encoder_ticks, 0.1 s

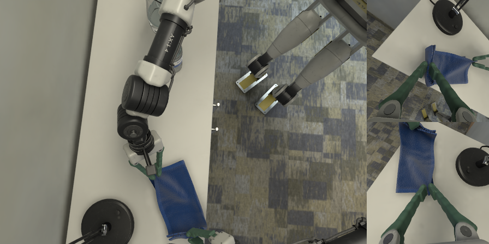R joints 132 4 -120 43 -36 35 70, 842 -27 56, 26 51 -82, 96 -20 19, 5. L joints 129 20 -107 45 -48 26 109, 872 194 65, 38 -44 -81, -39 -88 29, 4. Torso joints 371. Camera 741 -12 859, -9 -10 -99, -76 65 1
3548,2091,678,2533,1642,2451,2845,5,3521,2270,835,2560,1501,2339,3291,4,371

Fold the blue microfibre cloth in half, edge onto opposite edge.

3543,2077,668,2499,1644,2472,2841,7,3521,2270,835,2559,1501,2339,3291,3,371
